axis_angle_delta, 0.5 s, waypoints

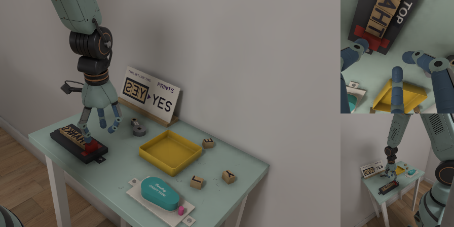R 373 19 68, 9 -2 -100, 98 -14 10, 44, tips 0 -55 149, 15 9 147, -15 9 147. Base. Camera -147 -479 550, 75 42 -52, 53 -85 7

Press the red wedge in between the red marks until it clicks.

position: -3.1 0.6 -1.5; rotation: 0.21 0.98 -0.01 6.0; gripper: 4.4; thumb: 0.0 0.0 0.0; index: 0.0 0.0 0.1; middle: 0.0 0.0 0.0
base: 0.0 0.0 0.0
